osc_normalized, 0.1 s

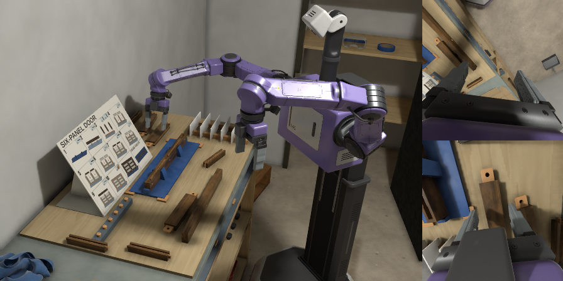R 532 -509 925, 18 19 -97, 72 -69 0, 64. L 528 254 1193, 0 0 -100, 0 100 0, 94. Base. Camera 1187 1268 1924, -40 -77 -49, -89 45 3

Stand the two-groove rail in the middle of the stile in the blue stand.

[0.000, 0.000, 0.000, 0.000, 0.000, 0.000, -0.36, 0.000, 0.000, 0.000, 0.000, 0.000, 0.000, -1.00, 0.000, 0.000, 0.000]
